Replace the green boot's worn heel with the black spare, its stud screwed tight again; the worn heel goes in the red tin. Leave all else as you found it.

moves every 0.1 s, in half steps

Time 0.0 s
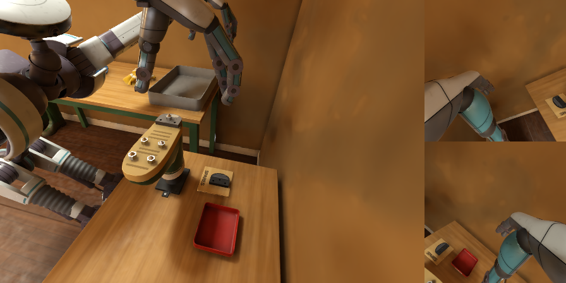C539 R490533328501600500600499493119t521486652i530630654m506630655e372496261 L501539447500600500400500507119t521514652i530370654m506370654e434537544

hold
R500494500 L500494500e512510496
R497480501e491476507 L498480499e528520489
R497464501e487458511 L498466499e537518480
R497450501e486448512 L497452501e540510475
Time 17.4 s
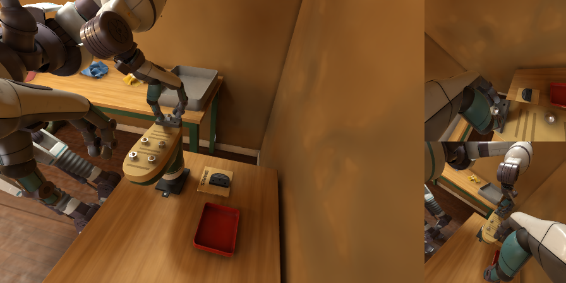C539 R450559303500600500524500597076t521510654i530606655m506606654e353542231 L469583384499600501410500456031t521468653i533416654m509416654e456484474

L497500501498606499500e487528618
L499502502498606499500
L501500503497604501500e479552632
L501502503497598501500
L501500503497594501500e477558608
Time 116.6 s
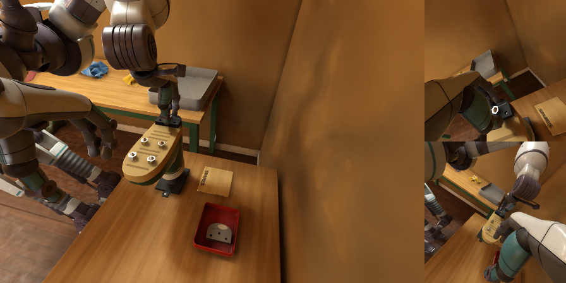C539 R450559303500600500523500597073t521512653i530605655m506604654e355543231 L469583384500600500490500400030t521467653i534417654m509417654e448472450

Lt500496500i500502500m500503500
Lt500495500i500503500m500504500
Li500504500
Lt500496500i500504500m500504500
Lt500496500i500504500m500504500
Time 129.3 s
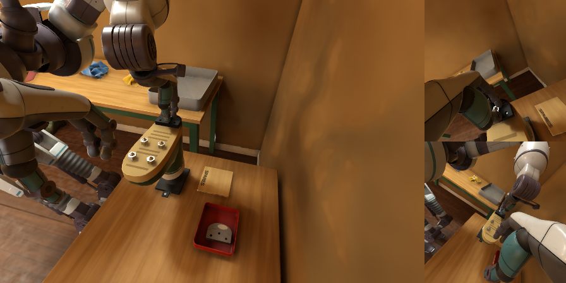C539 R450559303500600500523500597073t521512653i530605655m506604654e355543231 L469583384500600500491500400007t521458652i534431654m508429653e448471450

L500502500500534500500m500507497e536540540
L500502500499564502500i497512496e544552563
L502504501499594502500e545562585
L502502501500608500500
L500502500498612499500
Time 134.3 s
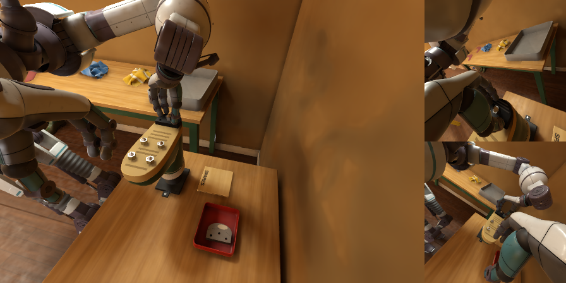C539 R450559303500600500523500597073t521512653i530605655m506604654e355543231 L469583383500600500566500425043t522473653i533408653m509410654e472514468

Lt500510500i500492501m500491501
Lt500510500i501502502m500491501
Lt500506500i501507502m500493501
Lt500501500m500494501
Lt500497501m500496501
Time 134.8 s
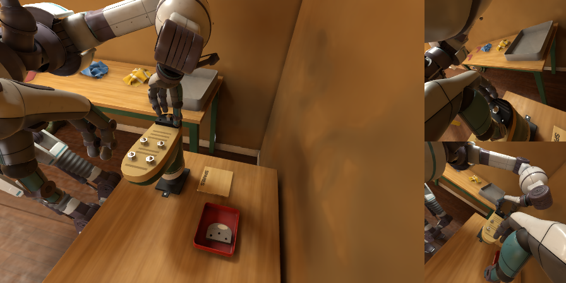C539 R450559303500600500523500597073t521512653i530605655m506604654e355543231 L469583383500600500566500425065t521486653i533401654m509401654e472514468

hold
L499498502e495484497
L499488502t500499500m500498501e490472497
L500476500500500500500e489470498
L499468502m500503500e491476499
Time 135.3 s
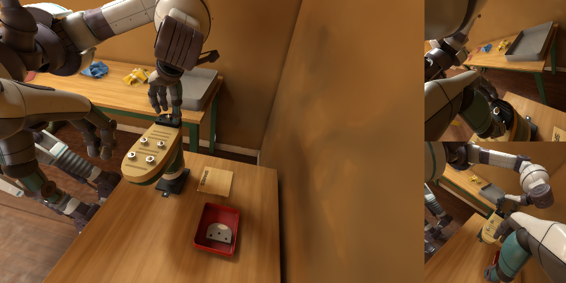C539 R450559303500600500523500597073t521512653i530605655m506604654e355543231 L469581384500600500566500425062t522482654i533401654m509398655e470509467

L494458506500494500500e489474510
L483448513500484500500m500503500e485468521
L473448521500476500500e482468534
L466458529500470500500e481474547
L463468531500466500500e481478551
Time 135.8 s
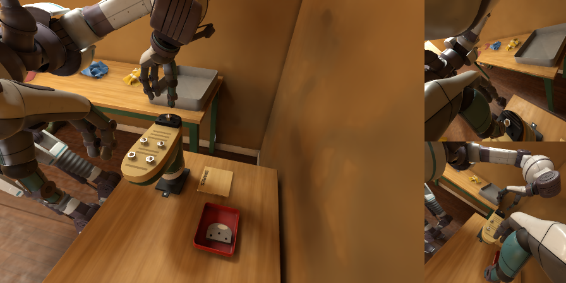C539 R450559303500600500523500597073t521512653i530605655m506604654e355543231 L464569388501600500577500436061t522482654i533401654m509401655e466502474

L462470533499464502500e483490560
L463474531499466502500e486498559
L466476529499468502500e483496555
L472480523501474503500e483492544
L481488516501482503500e489496531
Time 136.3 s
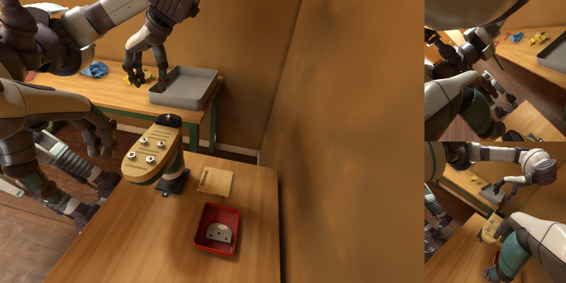C539 R450559304500600500523500597073t521512653i530605655m506604654e355543231 L455562395501600500592499461061t522482654i533401654m509401655e461499488

L490494508499490502500e493498519
L496498502
hold
hold
hold
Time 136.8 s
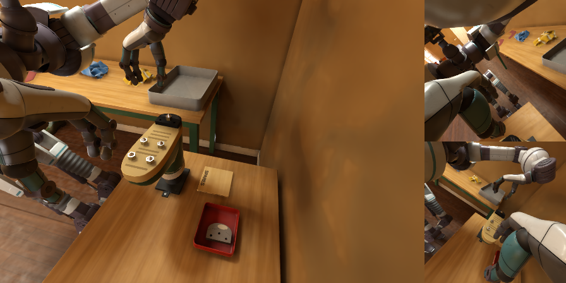C539 R450559303500600500523500597073t521512653i530605655m506604654e355543231 L453561396500600500594500465061t522482654i533401654m509401655e460498491

hold
hold
hold
hold
hold
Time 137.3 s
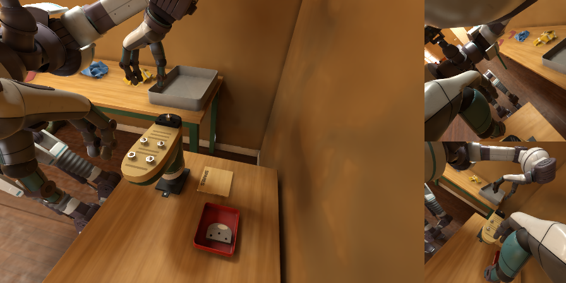C539 R450559303500600500523500597073t521512653i530605655m506604654e355543231 L453561396500600500594500465061t522482654i533401654m509401655e460498491

hold
hold
hold
hold
hold
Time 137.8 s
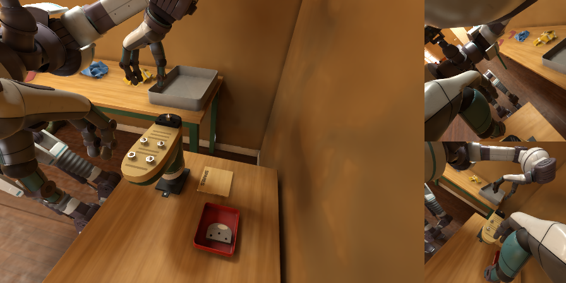C539 R450559303500600500523500597073t521512653i530605655m506604654e355543231 L453561396500600500594500465061t522482654i533401654m509401655e460498491

done
